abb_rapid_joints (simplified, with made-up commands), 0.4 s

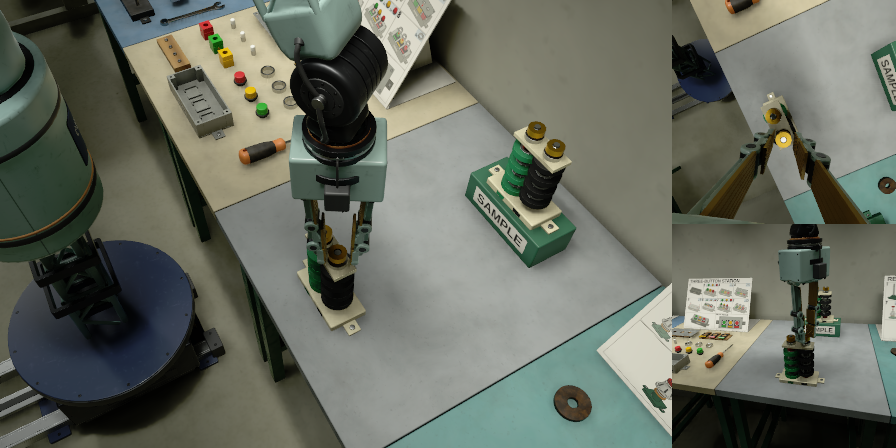R joints 54 39 117 1 24 67, 426 -550 183, 0 0 -100, 85 -53 0, 37. Torso joints 227. Camera 159 -1014 970, 29 52 -81, 87 -49 0
MoveAbsJ [54.4,39.0,116.8,0.7,24.2,66.8], v10, fine, tool0;
g_MoveTo 37.4;
Set_torso [226.7];

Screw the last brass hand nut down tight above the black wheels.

MoveAbsJ [54.4,39.0,116.6,0.5,24.6,27.5], v10, fine, tool0;
